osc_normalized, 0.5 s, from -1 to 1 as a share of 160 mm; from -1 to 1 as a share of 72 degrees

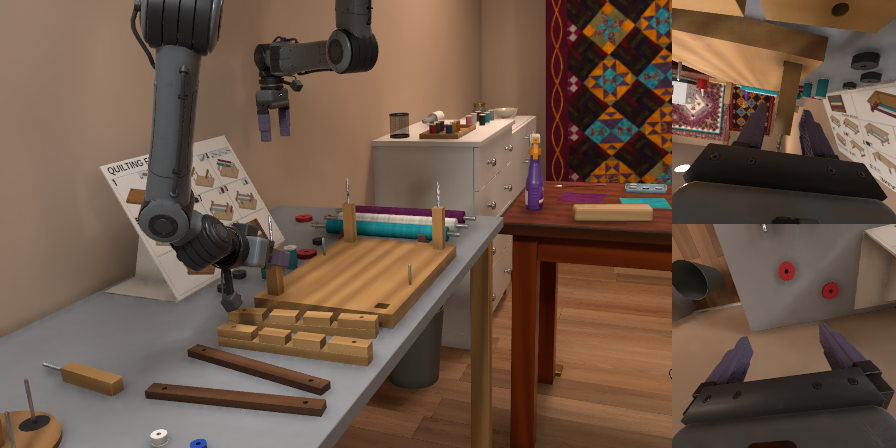R 380 -430 1036, 0 0 -100, 0 100 0, 94. L 53 178 899, 0 -91 -41, 100 0 0, 46. Base. Camera -554 1149 1262, 42 -87 -26, -90 -42 -6

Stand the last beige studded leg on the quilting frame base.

[0.000, 0.000, 0.000, 0.000, 0.000, 0.000, -1.00, 0.076, 0.381, 0.089, 0.060, 0.064, 0.066, 0.02, 0.000, 0.000, 0.000]
